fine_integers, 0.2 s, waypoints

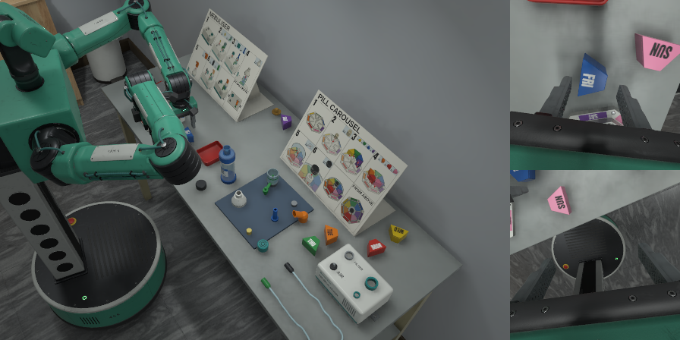R 356 -121 203, 0 1 -100, 0 -100 -1, 110. L 492 10 65, -1 -1 -100, -100 -8 1, 60. Base. Camera 263 -1215 1239, 26 60 -76, 92 -39 1
35612,-12079,20322,-31359,9,-16,11000,49154,997,6484,22998,-21238,20,6015,0,0,0

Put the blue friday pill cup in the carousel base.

35706,-12117,20286,-31425,3,17,11000,49317,1196,4729,23004,-21176,95,6015,5,-58,4
